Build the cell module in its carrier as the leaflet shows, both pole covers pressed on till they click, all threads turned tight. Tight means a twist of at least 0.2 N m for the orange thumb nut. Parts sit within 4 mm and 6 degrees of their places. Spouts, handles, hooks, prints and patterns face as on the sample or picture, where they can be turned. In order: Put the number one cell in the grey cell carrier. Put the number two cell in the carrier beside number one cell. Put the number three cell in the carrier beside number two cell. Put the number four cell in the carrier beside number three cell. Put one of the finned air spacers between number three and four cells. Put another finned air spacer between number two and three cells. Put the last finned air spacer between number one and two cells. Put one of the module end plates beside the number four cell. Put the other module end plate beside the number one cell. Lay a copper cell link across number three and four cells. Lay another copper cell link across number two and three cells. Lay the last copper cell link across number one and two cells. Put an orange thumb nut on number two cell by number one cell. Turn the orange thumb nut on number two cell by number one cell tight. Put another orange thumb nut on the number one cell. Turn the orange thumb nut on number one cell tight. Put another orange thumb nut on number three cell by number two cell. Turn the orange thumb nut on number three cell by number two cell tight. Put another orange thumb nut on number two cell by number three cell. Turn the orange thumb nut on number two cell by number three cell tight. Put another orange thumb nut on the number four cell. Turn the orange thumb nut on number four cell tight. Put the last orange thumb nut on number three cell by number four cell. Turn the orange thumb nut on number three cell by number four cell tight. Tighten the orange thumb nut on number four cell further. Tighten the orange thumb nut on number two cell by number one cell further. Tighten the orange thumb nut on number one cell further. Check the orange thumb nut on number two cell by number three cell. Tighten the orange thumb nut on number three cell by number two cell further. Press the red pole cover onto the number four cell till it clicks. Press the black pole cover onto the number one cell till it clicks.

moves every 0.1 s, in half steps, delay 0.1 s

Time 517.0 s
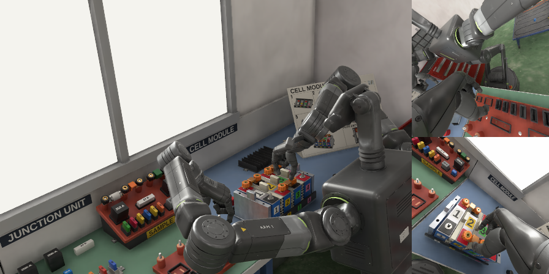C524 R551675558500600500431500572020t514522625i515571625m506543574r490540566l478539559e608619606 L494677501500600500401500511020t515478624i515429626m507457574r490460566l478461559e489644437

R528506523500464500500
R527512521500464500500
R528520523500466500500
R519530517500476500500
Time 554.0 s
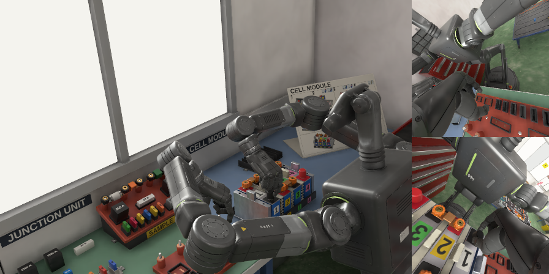C524 R537683545500600500569500427006t518533624i515563625m507545562r490543555l478542551e582641599 L494677501500600500401500511020t515478624i515429626m507457574r490460566l478461559e489644436

R500510497
R500514497
R501518496
R500520494e496502496
R498520496
hold
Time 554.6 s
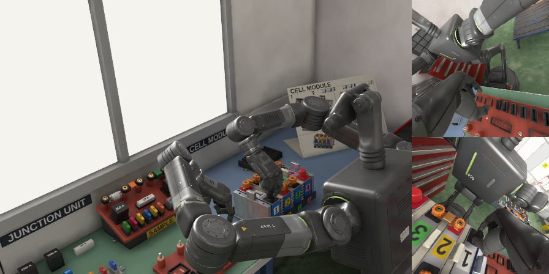C524 R537683545500600500569500427006t519533624i515563624m507545562r490543555l478542551e582641599 L494677501500600500401500511020t515478624i515429626m507457574r490460566l478461559e489644436

hold
hold
R500522497
R500526497
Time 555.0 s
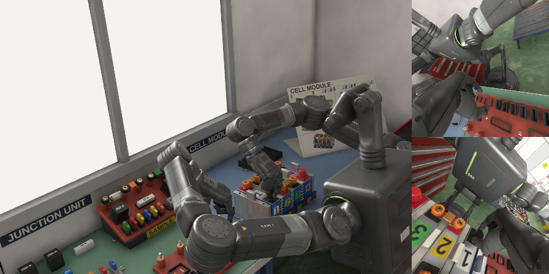C524 R536683545500600500569500427006t519533624i515563624m507545562r490543555l478542551e582641598 L494677501500600500401500511020t515478624i515429626m507457574r490460566l478461559e489644436

hold
hold
hold
hold
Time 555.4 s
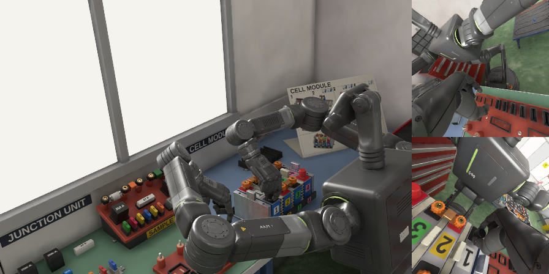C524 R536686545500600500569500427006t520533624i515563624m507545562r490543555l478542551e582642599 L494677501500600500401500511020t515478624i515429626m507457574r490460566l478461559e489644436

hold
R504502501t500523491i504478491
R504498501t501500500i500499500
R504498501t500499500i500501500
Rt500499500i500501500
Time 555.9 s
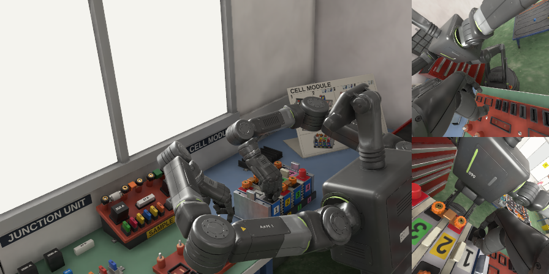C524 R536686545500600500569500427007t520532624i515563625m507545562r490543555l478542551e582642599 L494677501500600500401500511020t515478624i515429626m507457574r490460566l478461559e489644436

Rt499499500i500501500
Rt500498500i500502500
R503498500t500497500i500504500
R503494500i500503500
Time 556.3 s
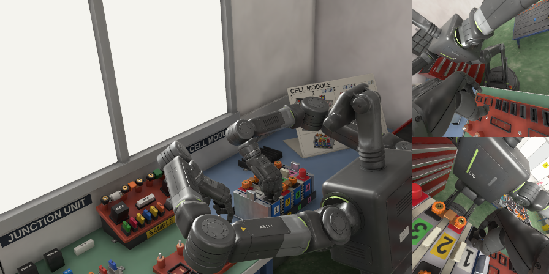C524 R536686545500600500569500427011t520529624i515566625m507545562r490543555l478542551e582642599 L494677501500600500401500511020t515478624i515429626m507457574r490460566l478461559e489644436

R503478500t498496500m500499504r500498504l500499503
R503462500t497497500i500499500m500499506
R504456498t497498500i500499500m499500507r500498507l501498506
R504460498t497499500i500500501m499500506r500500504l500499503
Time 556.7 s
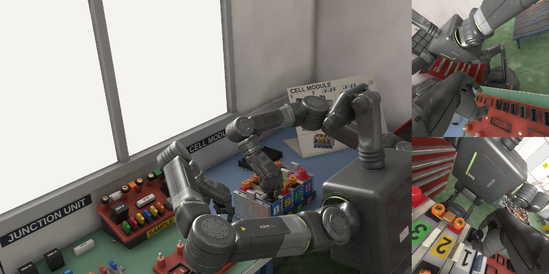C524 R536682545500600500569500428016t518525624i515568625m507544566r490542558l478541553e582641599 L494677501500600500401500511020t515478624i515429626m507457574r490460566l478461559e489644436

R503476500m500500502r500500504l500500503
Rm500500502l500500502
Rm500500502r500500502
Rr500500502
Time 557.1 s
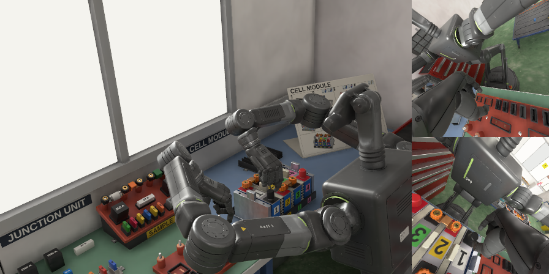C524 R536677545500600500569500427017t515525624i515569626m506544571r490541564l478540557e582639598 L494677501500600500401500511020t515478624i515429626m507457574r490460566l478461559e489644436

Rm500500502l501500501
Rt500505500i500493500m500500502r500499501l501499501
hold
Rt500505500i501493499
Rt500504500i501493499
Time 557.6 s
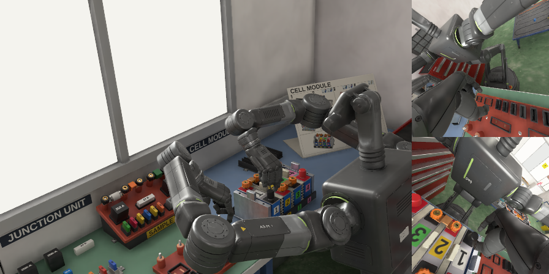C524 R536677545500600500569500427010t515528624i515564626m506543574r490540566l479539559e582639598 L494677501500600500401500511020t515478624i515429626m507457574r490460566l478461559e489644436

Rt500504500i501494500
Rt500504500i500496500
Rt500504500
Rt500504500
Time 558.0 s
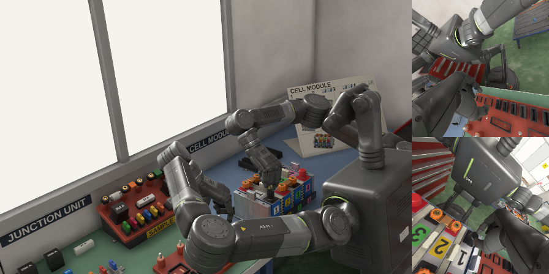C524 R536677545500600500569500427002t515533624i516557626m506543574r490540566l479539559e582639598 L494677501500600500401500511020t515478624i515429626m507457574r490460566l478461559e489644436

Rt500503499i501497499
Rt501510496i502489496m500500498r500500498l500501499
Rt500502500i500499500m499500500r500500501l500500501
Rt500507498i500495498m500500499r500500499l500500499
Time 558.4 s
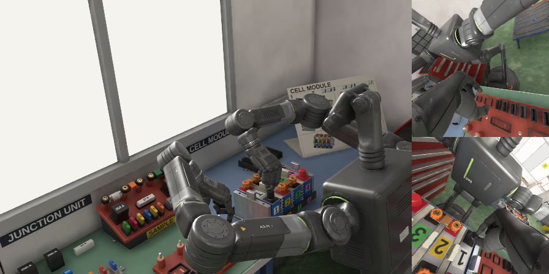C524 R536677545500600500569500427000t516539623i517552624m506543574r490540565l479539559e582639598 L494677501500600500401500511020t515478624i515429626m507457574r490460566l478461559e489644436

Rt500501500i500501500m500500497r500500497l501500497
Rt499498501i499504501m500500501r500500501l500500501
Rt500499500i500501500m500500501r500500501l500500501
Rt501505499i501495499m500500499r500501500l500501500
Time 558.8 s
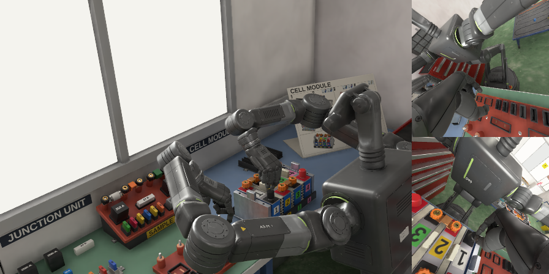C524 R536677545500600500569500427000t515539624i516554625m506543573r490540565l479539558e582639598 L494677501500600500401500511020t515478624i515429626m507457574r490460566l478461559e489644436

R504502501t501512496i502488496m500500497r500500497l501500497e501494499
R504508501t501514494i502486494m500500497r500500497l501500497
R503510500t499497501i499504501m500500502r500500502l500500502
R503512500t499496501m500500502r500500502l500500502
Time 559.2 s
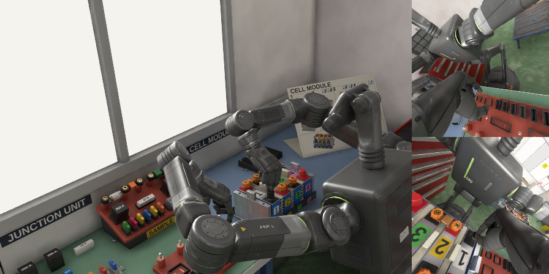C524 R536679545500600500569500427000t515541623i517551624m506543570r490540563l479539556e583638598 L494677501500600500401500511020t515478624i515429626m507457574r490460566l478461559e489644436

R503512500t500496501i499505502m500500502r500500502
R503518500i499505502m500500502r500500501l500500501
R501522499t500500501i499506502
R500526500i498508503
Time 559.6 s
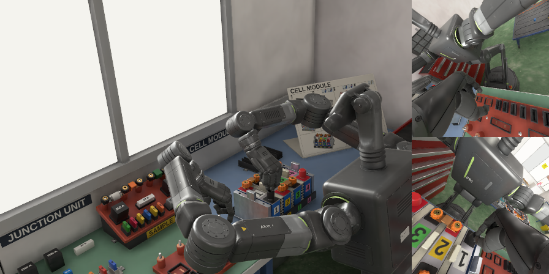C524 R537679545500600499569500427000t515537624i517551624m506543574r490540565l479539559e583639598 L494677501500600500401500511020t515478624i515429626m507457574r490460566l478461559e489644436

Ri498509503
R500526503t500501500i498511503
Ri498513503
Ri498514503
Ri498514504
R501520501i498515504
R501510501t500501499i497516504
